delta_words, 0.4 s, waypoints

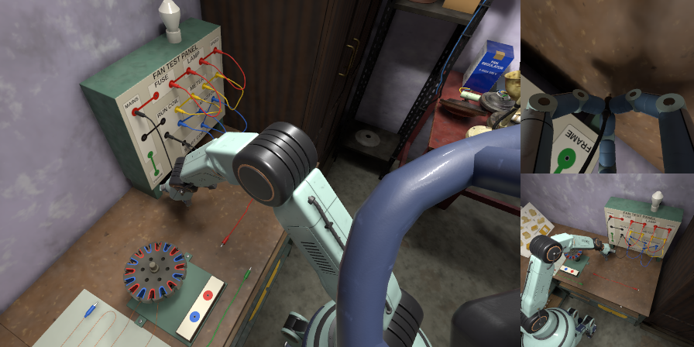R -228 788 563, -29 86 42, -44 27 -86, 7, tips 0 -11 131, 10 6 132, -10 6 131. Base. Camera 852, 4 77 63, 100 -5 0

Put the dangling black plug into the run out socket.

R right 11 up 17 near 6 close 7t500505497i493497495m507496495 B500500500
